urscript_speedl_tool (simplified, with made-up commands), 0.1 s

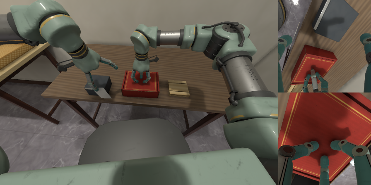R 11 411 410, -1 100 1, -9 1 -100, 29, tips 0 -22 146, 20 11 146, -20 11 146. L -187 307 344, 3 94 34, -82 -17 55, 142, tips 0 82 147, 66 -38 147, -71 -41 147. Base. Camera 491, 0 80 60, 100 0 0

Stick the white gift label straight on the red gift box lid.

right: speedl(in_tool([0.000, 0.000, 0.000, 0.00, 0.00, 0.00]), a=5)
right: rq_move(199)
right: set_thumb([0.000, 0.000, 0.000])
right: set_index([0.000, 0.000, 0.000])
right: set_middle([0.000, 0.000, 0.000])
left: speedl(in_tool([0.000, 0.000, 0.000, 0.00, 0.00, 0.00]), a=5)
left: rq_move(0)
left: set_thumb([0.000, 0.000, 0.000])
left: set_index([0.016, -0.017, -0.002])
left: set_middle([0.000, 0.000, 0.000])
set_base([0.000, 0.000, 0.00])
